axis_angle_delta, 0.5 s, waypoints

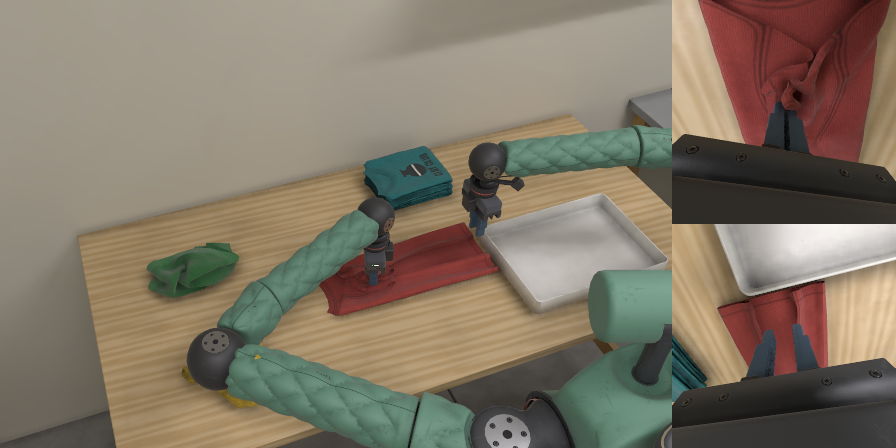R 692 -57 107, 0 0 -100, -100 0 0, 22. L 688 223 30, -1 0 -100, 94 -34 -1, 3. Base. Camera -450 739 1389, 68 -25 -68, -35 -94 -1

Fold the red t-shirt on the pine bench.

right position: 0.0 0.0 0.0
left position: -0.3 0.0 0.1; gripper: 0.0
base: 0.0 0.0 0.0
